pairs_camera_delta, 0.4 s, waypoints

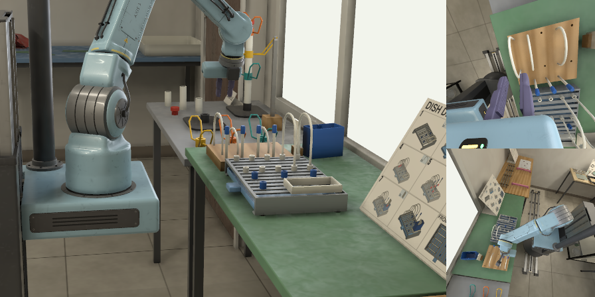R 13 -159 2087, -10 84 54, 98 -3 22, 21. Base. Camera 538, 2 -97 -25

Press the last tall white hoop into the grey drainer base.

position x=-16 y=+24 z=+24 rotation rx=+0.1 ry=+0.0 rz=+0.0 | base forward=+0 left=+0 turn_left=+0.0
